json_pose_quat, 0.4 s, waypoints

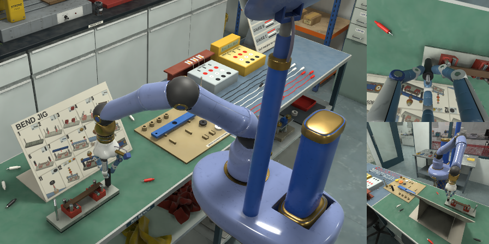R 445 305 98, 2 -1 -100, 34 94 -1, 15, tips 0 -16 147, 15 8 146, -13 7 146. Base. Camera -541 1114 1218, 51 -64 -58, -75 -66 5
{"arm": {"position": [0.445, 0.305, 0.098], "rotation": [0.011, 0.174, 0.985, -0.005], "gripper": 0.015, "thumb": [0.000, -0.016, 0.147], "index": [0.015, 0.008, 0.146], "middle": [-0.013, 0.007, 0.146]}, "base": [0.000, 0.000, 0.000]}

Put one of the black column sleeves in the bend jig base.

{"arm": {"position": [0.444, 0.305, 0.084], "rotation": [0.011, 0.174, 0.985, -0.006], "gripper": 0.012}}
